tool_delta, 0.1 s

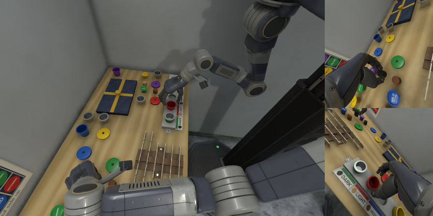R 65 527 479, -2 100 0, -98 -2 -21, 54, tips 15 12 125, 24 81 125, 6 82 126, -10 41 66, -21 40 59. L -196 532 124, -1 100 1, 68 2 -73, 19, tips 16 -30 124, 23 -65 125, 7 -64 125, -10 -42 58, -22 -41 53. Base. Camera 595, 3 77 64, 100 -4 0

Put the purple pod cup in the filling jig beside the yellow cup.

R477519470500500505501t500499500i500501500m500500500r500500500l501500500 L520497461500500500485t500494499i500502500m500503499r500500500l500500500 B500500500
